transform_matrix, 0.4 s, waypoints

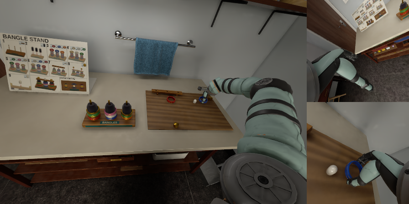R 450 -760 36, 0 0 -100, 50 -86 0, 52, tips 12 7 105, 18 71 106, 4 72 105. L 337 399 306, 0 0 -100, -100 0 0, 81, tips 13 10 103, 18 -89 104, 3 -90 105. Base. Head -37 31. Camera 188 -55 520, 55 -51 -66, -58 -80 14
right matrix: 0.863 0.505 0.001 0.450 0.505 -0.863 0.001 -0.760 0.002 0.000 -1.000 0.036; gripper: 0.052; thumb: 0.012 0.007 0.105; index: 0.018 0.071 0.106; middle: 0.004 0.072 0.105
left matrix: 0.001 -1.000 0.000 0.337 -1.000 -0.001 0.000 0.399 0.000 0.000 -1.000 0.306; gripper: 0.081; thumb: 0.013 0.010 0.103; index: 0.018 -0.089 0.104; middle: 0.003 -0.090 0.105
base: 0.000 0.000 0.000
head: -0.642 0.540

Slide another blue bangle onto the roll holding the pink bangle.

right matrix: 0.863 0.505 0.002 0.464 0.505 -0.863 0.002 -0.709 0.002 -0.001 -1.000 0.092; gripper: 0.037; thumb: 0.014 0.027 0.102; index: 0.018 0.057 0.105; middle: 0.004 0.066 0.104
left matrix: 0.001 -1.000 0.001 0.337 -1.000 -0.001 -0.001 0.399 0.001 -0.001 -1.000 0.306
head: -0.640 0.541
